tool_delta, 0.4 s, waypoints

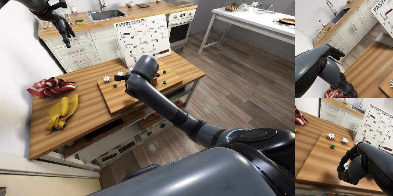R -91 405 371, -22 97 -8, -26 1 97, 6, tips 15 29 123, 25 61 125, 6 44 70, -13 40 62. L -386 243 557, 0 100 0, 31 0 -95, 96, tips 17 13 122, 29 -106 123, 6 -107 125, -18 -107 121. Camera 523, 0 79 61, 100 0 0

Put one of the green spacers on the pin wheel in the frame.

R508518438504499485494t502510498i499490497m500500497r500500497 L500500500
